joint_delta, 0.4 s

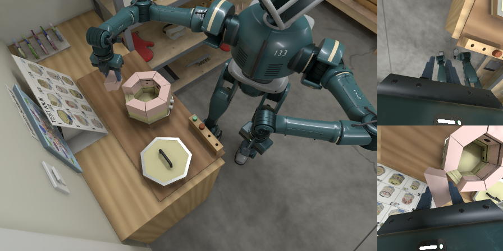R joints 74 79 -55 91 -93 109 -6, 408 -500 1051, 0 0 -100, -27 96 -1, 39. L joints 107 36 -104 113 -79 81 -126, 400 113 992, 1 0 -100, -36 -93 0, 27. Torso joints 396. Base. Camera 831 69 1872, -41 -21 -89, -48 88 2

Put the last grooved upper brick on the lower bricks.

R507475491555514502323490 L500501500500501500500500 T499 B500500500
